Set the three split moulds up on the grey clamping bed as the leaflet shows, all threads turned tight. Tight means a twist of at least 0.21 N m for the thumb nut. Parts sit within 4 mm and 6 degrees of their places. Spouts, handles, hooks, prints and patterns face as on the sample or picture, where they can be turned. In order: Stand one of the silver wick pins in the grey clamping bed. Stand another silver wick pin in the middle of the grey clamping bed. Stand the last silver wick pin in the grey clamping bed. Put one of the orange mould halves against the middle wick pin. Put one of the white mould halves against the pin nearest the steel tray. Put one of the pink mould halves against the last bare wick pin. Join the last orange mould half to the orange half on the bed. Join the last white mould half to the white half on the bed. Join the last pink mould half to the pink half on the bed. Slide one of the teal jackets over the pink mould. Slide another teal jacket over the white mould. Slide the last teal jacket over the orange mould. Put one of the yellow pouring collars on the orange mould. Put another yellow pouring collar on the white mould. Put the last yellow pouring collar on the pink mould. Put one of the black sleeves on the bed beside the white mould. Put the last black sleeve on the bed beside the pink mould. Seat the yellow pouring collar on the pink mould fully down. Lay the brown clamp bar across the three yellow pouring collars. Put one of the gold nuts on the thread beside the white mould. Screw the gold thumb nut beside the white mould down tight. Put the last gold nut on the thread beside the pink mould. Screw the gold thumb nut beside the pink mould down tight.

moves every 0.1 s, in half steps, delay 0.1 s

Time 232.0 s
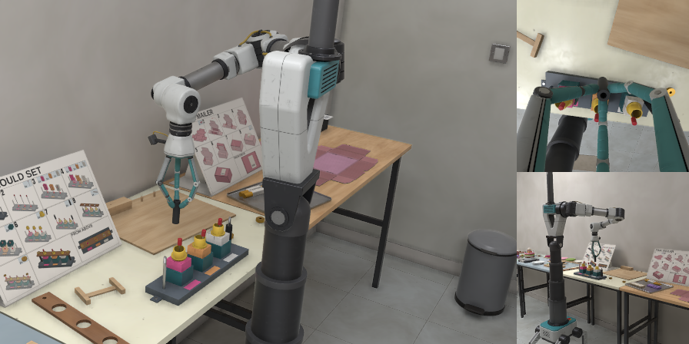C520 R459679647499600500576500565014t500487698i512508699m489507699e510580715

R496466368500490500500
R498476368498492500500i481487492
R497488372498492500500
R499508391
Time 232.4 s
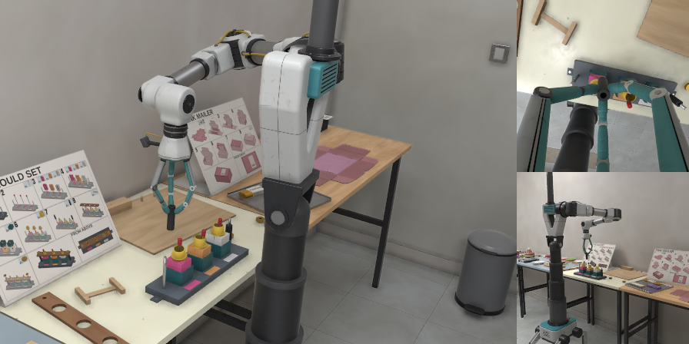C520 R458673625499600500572500569014t500487698i512508699m489507699e490580704

R497524415500496500500
R500536447
R500540471
R503528488
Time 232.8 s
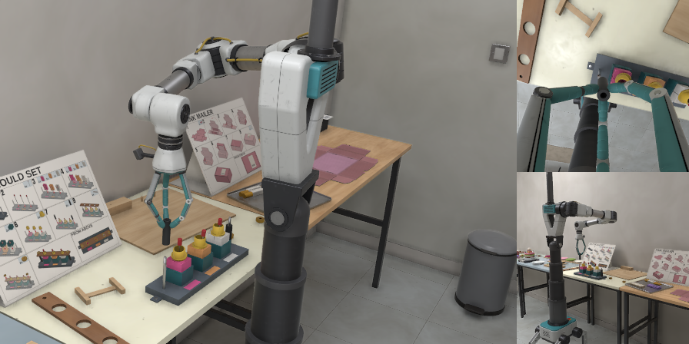C520 R457676609500600500571500571014t500487698i512507699m489507699e478585693

hold
hold
hold
R499506496502500500500
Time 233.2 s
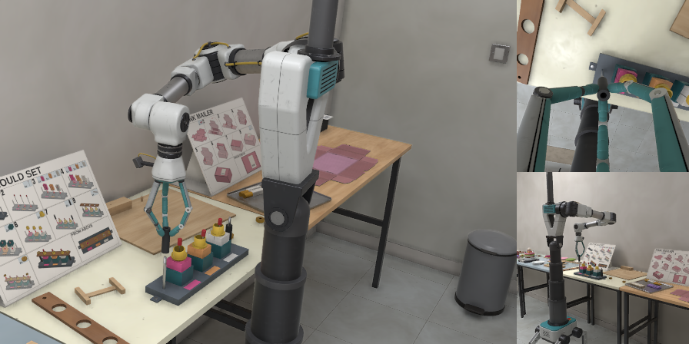C520 R457680608499600500571500571014t500487698i512507699m489507699e477588692

R499514494506500499500
R499520494
R499518494
R499516496e499504496
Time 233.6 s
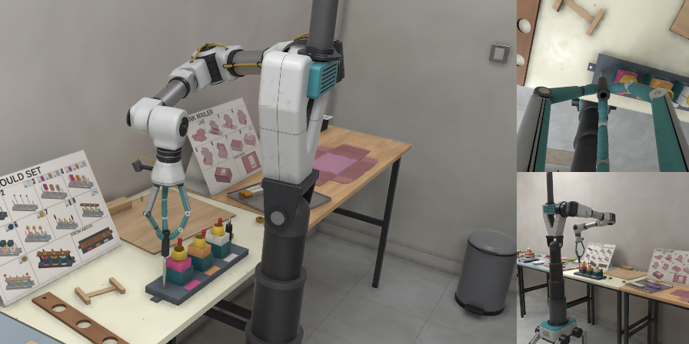C520 R457683608500600502571498571014t500487698i512507699m489507699e476589690

R501512496
Rt500513496i481486491
hold
R502500499
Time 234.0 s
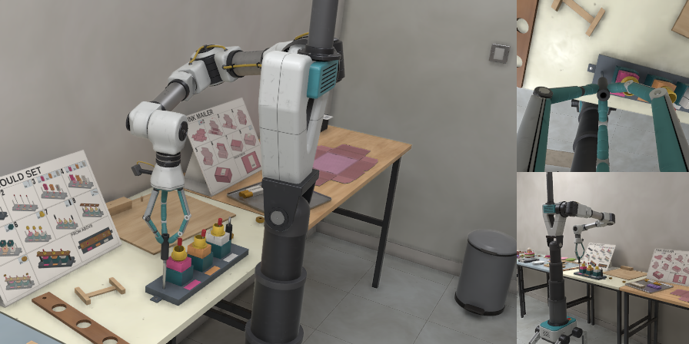C520 R457685608500600502571498571014t500487698i512507699m489507699e475590689

hold
hold
hold
hold
R501518496
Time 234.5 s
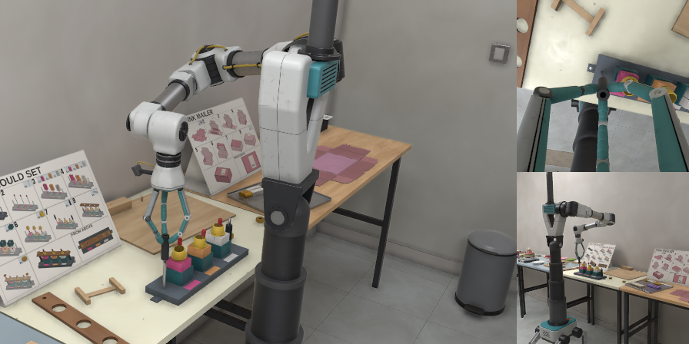C520 R457685608500600502571498571014t500486699i513507699m489506699e475590690

R503540497
R503564497
R500574498
R500578498
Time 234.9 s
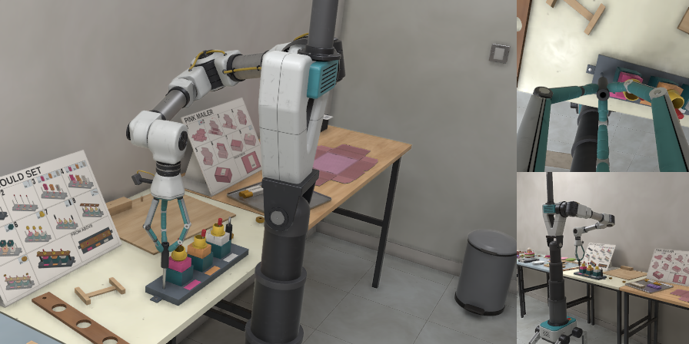C520 R457692608500600502571498571014t500486699i513506699m489506699e476593689

R500574498t500514495i480488491m517490492
R500560498
R500544498
R500524498
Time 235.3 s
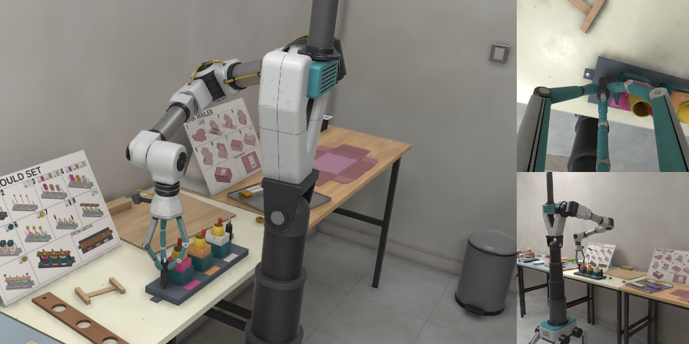C520 R457705608500600503571498571014t500487699i512507699m489506699e477600687

hold
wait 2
Rt500507498i490494496m509495497
R500496498t500501500i500500501m500500501
R500486498t500499500i501500500m499500500
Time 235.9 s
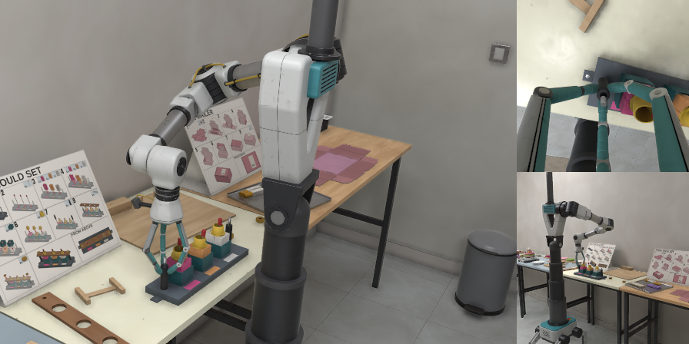C520 R457707608500600502571498571015t500486699i513507699m488507699e477602686

R500474498t500498500i501500500m499500500e495478505
R501458496t500498499i501500499m499501499e494470509
R503444497t500498500i502501500m498501500e495466511
R504428499502496499500t500491500i508504500m492505500
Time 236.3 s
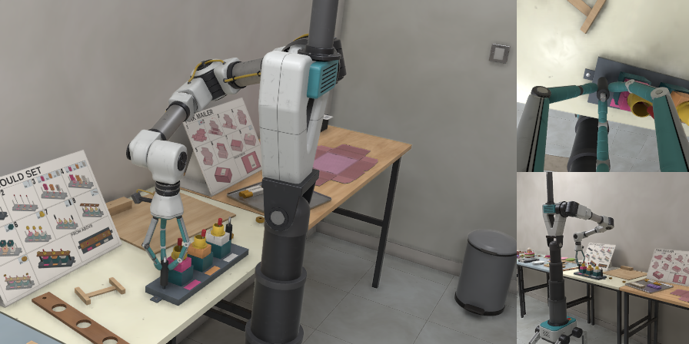C520 R457702608500600502571499571019t500484698i514508699m486508699e476599687

R507420504504490499500t500488501i510506500m489506500
R510428509508478500500m491505500
R515444514513464499500
R522468520517446496500
